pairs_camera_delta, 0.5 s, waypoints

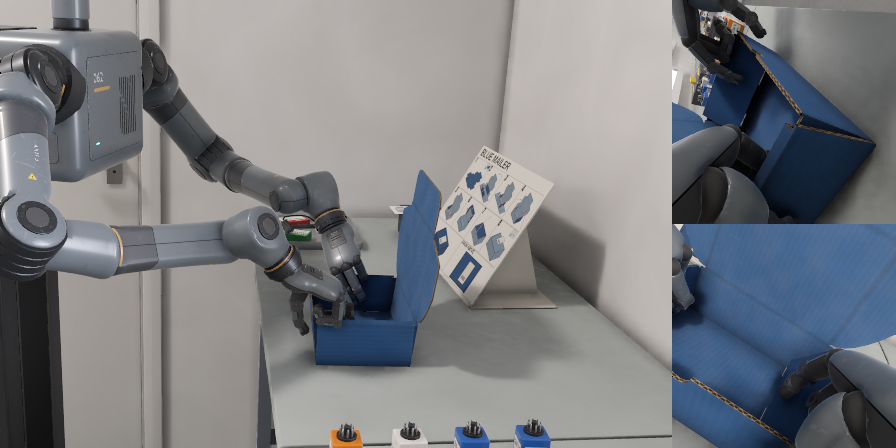R -26 176 1386, 0 91 42, 100 -4 9, 34, tips 21 20 123, 28 97 124, 6 44 72, -13 41 66. L 38 138 1607, 41 84 36, -11 -34 93, 6, tips 16 -37 123, 25 -60 123, 6 -60 123, -14 -42 53. Base. Camera 600, 5 -96 -27

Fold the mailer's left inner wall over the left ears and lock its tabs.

R: position x=-1 y=+16 z=+4 rotation rx=+0.8 ry=-0.2 rz=+1.6 grip=-1 thumb thumb_x=+0 thumb_y=+0 thumb_z=+0 index index_x=+0 index_y=+0 index_z=+0 middle middle_x=+0 middle_y=+0 middle_z=+2 ring ring_x=+0 ring_y=+0 ring_z=+0 | L: position x=-2 y=+27 z=+13 rotation rx=+0.6 ry=-0.9 rz=+2.3 grip=-6 thumb thumb_x=+1 thumb_y=-4 thumb_z=-1 index index_x=+0 index_y=-2 index_z=+1 middle middle_x=+0 middle_y=-1 middle_z=+0 ring ring_x=+0 ring_y=+0 ring_z=+6 | base forward=+0 left=+0 turn_left=+0.0
